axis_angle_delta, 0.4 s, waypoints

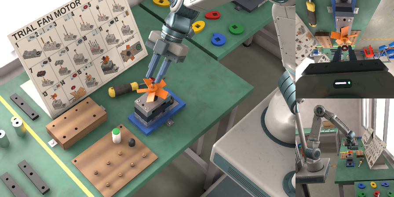R 404 223 189, -7 59 -81, -99 -12 0, 21. Base. Camera -168 802 1117, 45 -43 -78, -69 -72 0

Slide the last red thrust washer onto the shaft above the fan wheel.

position: 0.0 0.1 -1.0; gripper: 0.0
base: 0.0 0.0 0.0
